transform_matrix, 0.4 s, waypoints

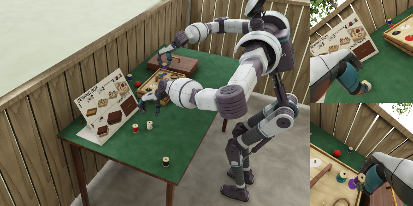R 722 -60 133, 0 -1 -100, 100 -1 0, 24, tips 22 34 153, 30 81 155, 6 76 154. L 562 476 108, 0 -1 -100, -100 0 0, 58, tips 21 -19 154, 30 -97 155, 6 -97 155. Base. Camera -83 1699 1158, 37 -73 -58, -89 -45 1
right matrix: 0.011 1.000 -0.003 0.722 1.000 -0.011 -0.008 -0.060 -0.008 -0.003 -1.000 0.133; gripper: 0.024; thumb: 0.022 0.034 0.153; index: 0.030 0.081 0.155; middle: 0.006 0.076 0.154
left matrix: 0.005 -1.000 0.004 0.562 -1.000 -0.005 -0.006 0.476 0.006 -0.004 -1.000 0.108; gripper: 0.058; thumb: 0.021 -0.019 0.154; index: 0.030 -0.097 0.155; middle: 0.006 -0.097 0.155
base: 0.000 0.000 0.000

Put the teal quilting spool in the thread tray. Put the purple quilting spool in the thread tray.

right matrix: 0.002 1.000 -0.003 0.723 1.000 -0.002 -0.008 -0.057 -0.008 -0.003 -1.000 0.123; gripper: 0.008; thumb: 0.023 0.043 0.151; index: 0.030 0.073 0.153; middle: 0.006 0.075 0.153
left matrix: 0.005 -1.000 0.004 0.557 -1.000 -0.005 -0.005 0.496 0.005 -0.004 -1.000 0.089
